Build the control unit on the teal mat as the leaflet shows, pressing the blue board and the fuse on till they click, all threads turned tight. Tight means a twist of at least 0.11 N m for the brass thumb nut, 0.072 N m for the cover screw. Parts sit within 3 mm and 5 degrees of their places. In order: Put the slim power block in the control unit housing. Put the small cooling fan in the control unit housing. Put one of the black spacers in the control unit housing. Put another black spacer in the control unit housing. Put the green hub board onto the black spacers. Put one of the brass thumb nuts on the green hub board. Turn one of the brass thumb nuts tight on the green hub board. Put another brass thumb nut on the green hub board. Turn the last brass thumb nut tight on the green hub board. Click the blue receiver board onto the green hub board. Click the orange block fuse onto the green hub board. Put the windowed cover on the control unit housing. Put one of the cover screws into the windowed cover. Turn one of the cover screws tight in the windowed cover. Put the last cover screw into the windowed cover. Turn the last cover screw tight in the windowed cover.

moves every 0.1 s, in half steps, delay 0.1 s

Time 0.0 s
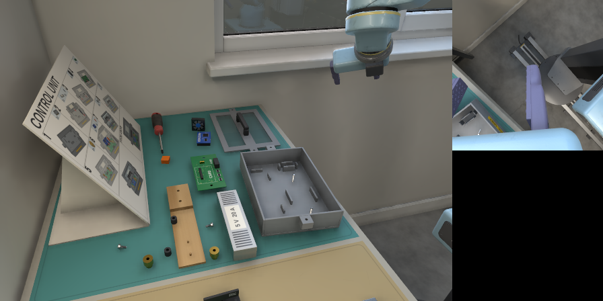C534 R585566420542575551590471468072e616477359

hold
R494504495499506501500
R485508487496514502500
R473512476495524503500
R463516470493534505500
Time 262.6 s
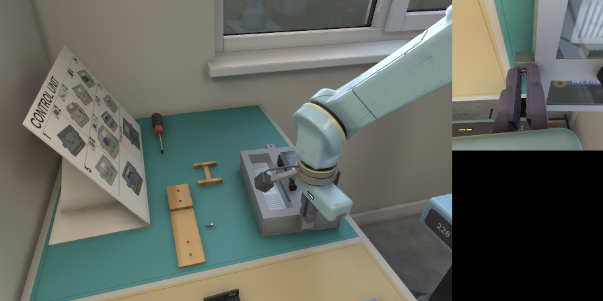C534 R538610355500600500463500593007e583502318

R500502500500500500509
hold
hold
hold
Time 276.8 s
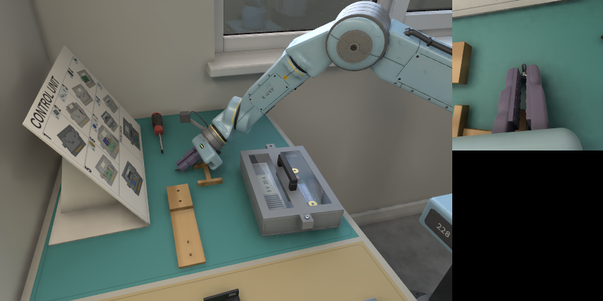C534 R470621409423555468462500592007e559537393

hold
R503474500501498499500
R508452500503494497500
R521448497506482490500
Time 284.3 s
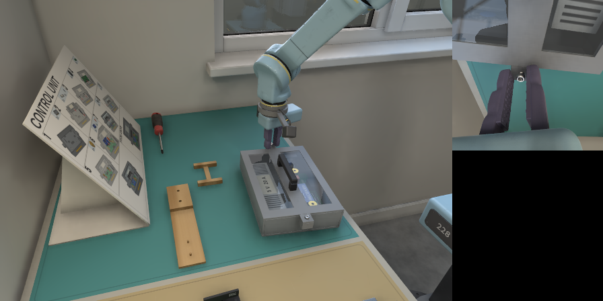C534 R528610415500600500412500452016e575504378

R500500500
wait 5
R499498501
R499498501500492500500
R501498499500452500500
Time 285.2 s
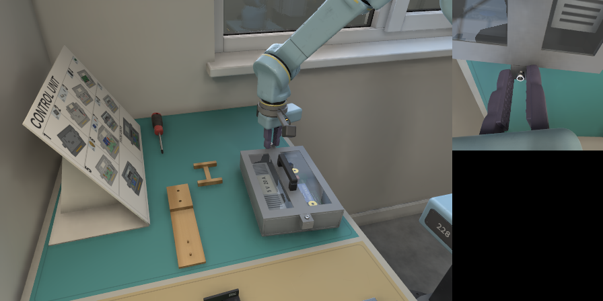C534 R528610415500600500413500452016e575504378

R504498496500408500500
R507498495499388501500
R505500497499384501500
R507500498500384503500
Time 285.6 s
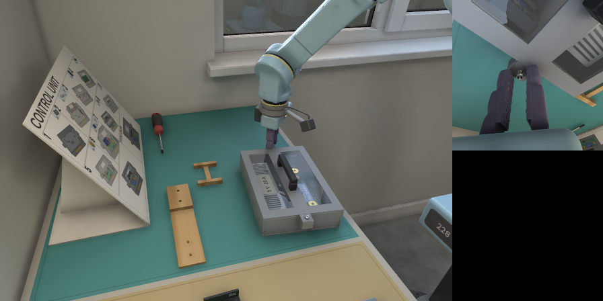C534 R529610414500600500452500412016e578503384

R507500498501384501500
R507498501500386500500
R506500502500386500500
R506500505499386501500
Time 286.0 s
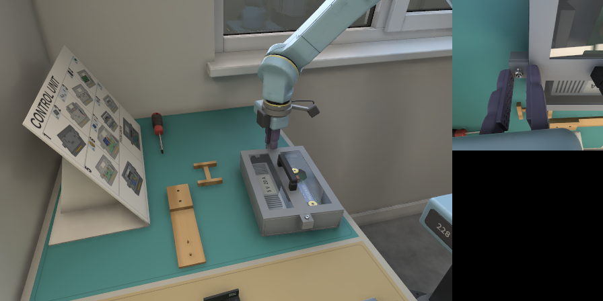C534 R530610414500600500546500411016e583502392

R506500505499384501500
R503500508500384500500
R502500507500392500497
R497498503499434501500
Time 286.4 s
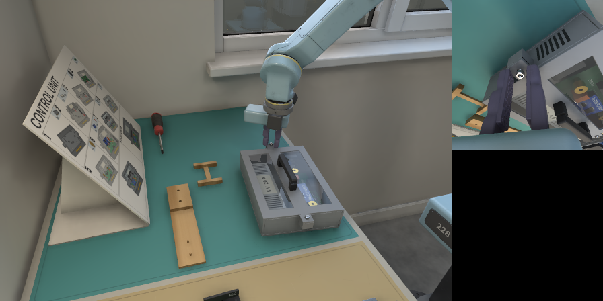C534 R531610415500600500597500478016e588503401

R496500502499476501485
R494500500
hold
hold
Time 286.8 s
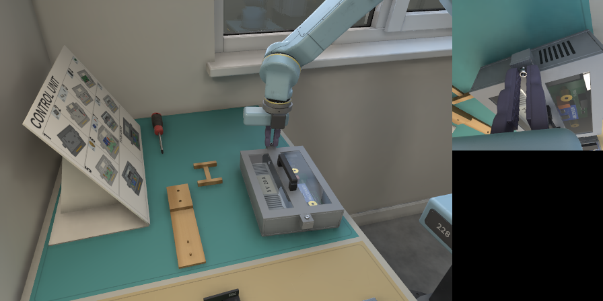C534 R531609416500600500600500498008e589504404

hold
hold
R500502500500508500500
R500502497500546500500
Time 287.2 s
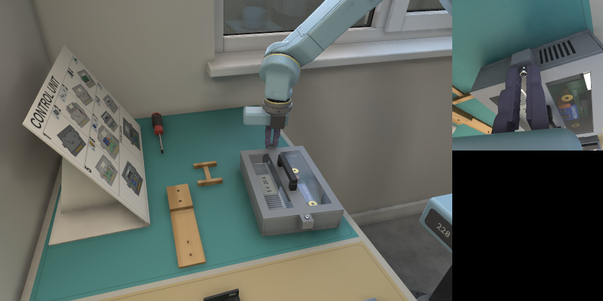C534 R530609416500600500600500498007e589504404

R498502496500588500500
R498504496501606499500
R498504496500610497500
R497504497499610499500
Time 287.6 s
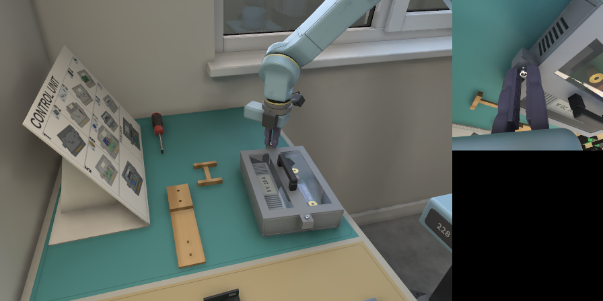C534 R530609415500600500578501438007e587503399

R497504497499612499500
R497504497500612497500
R497504497500612497500
R499504499500610497500
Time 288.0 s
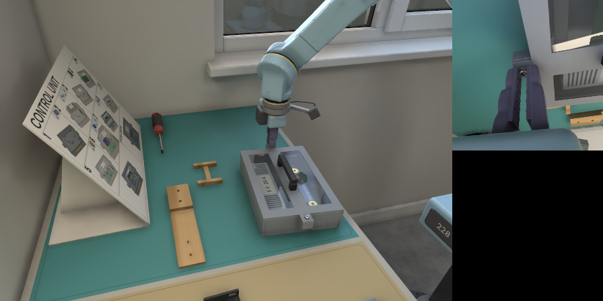C534 R529609415500600500517500401007e582502391

R499504499500610497500
R499504499500612497500
R499504499499610499500
R500504500499610499500
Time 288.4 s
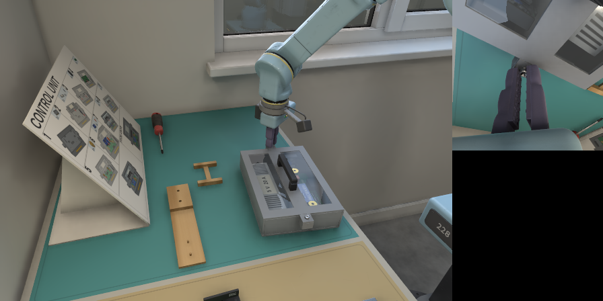C534 R529609415500600500439500421007e578503382

R500504500499612499500
R500504500500612497500
R500504500500612497500
R500504500499610499500
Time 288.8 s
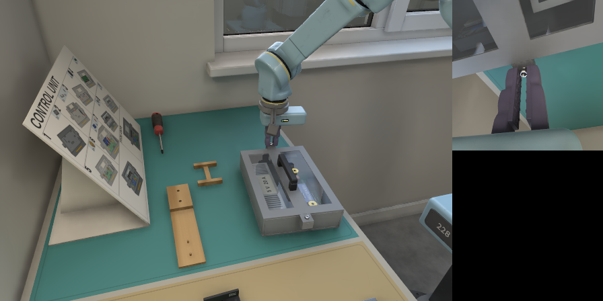C534 R529609416500600500400500502007e573505374

R501506501500610500500
R503506500500610500500
R503506500500610500500
R503506500500612500500
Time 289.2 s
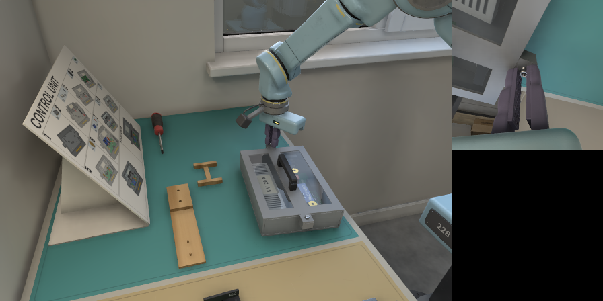C534 R529609417500600500434500575007e568508366

R503506500500612500500
R504506498500612500500
R503506497500612500500
R503506497500610500500e477536463
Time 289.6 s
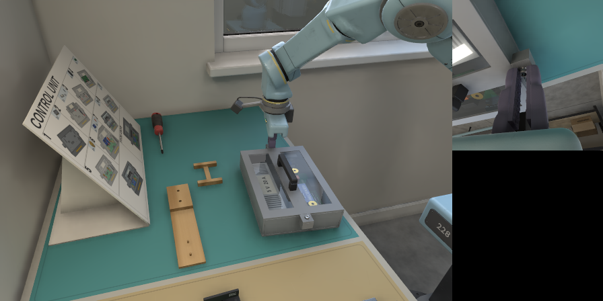C534 R530609417500600500511500599007e563514357

R503506497500602500500
R501506499500566500500
hold
R500506500500504500500
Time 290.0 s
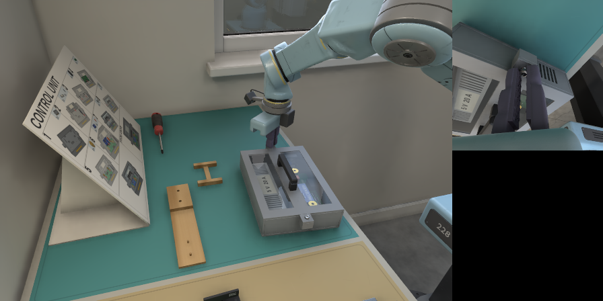C534 R530609416500600500565500576007e559521350

hold
R500506500500500500510
R501506501500498500508
R503506505500490500500
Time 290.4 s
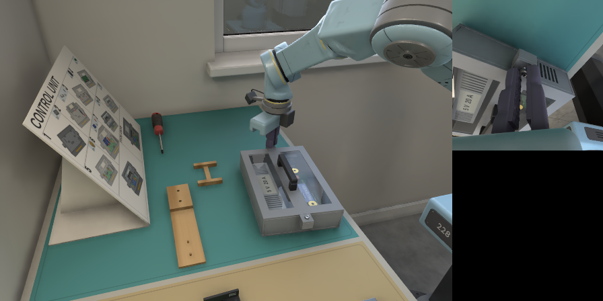C534 R530609417499600500566500575010e559521350

R500502506500454500500
R497500503499414499500
R493500502500394500500
R492500500500390500500
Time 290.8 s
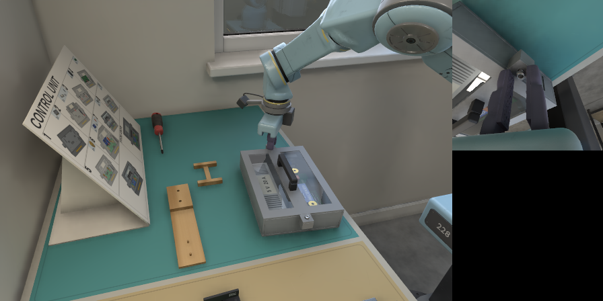C534 R530610417500600500527500596016e561518354

R493500499500390500500
R493500499499392501500
R493500496499392501500
R496500496500392500500
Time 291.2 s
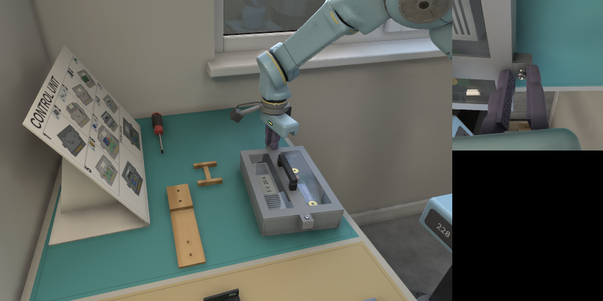C534 R529610417500600500448500586016e566511362

R495500493500390500500
R495500493500390500500
R497500495500392500500
R500498494500390500500
